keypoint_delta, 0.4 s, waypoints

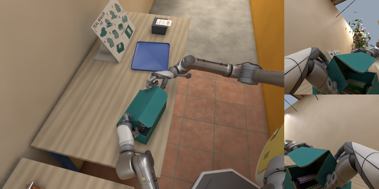R 30 825 668, -49 59 -64, -77 -64 -1, 24, tips 15 23 122, 17 80 123, 7 47 76, -11 44 67. L -64 825 488, 24 59 77, 44 64 -63, 28, tips 15 -20 122, 17 -81 123, 7 -47 80, -11 -43 71. Base. Camera 957, -2 78 62, 100 3 0

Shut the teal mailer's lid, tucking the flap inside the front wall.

R499501500498497500505503500t499500500i501498500m500500498r500500499 L500500500497495506503505496t500495499i500505499m500500494r500500495 B500500500
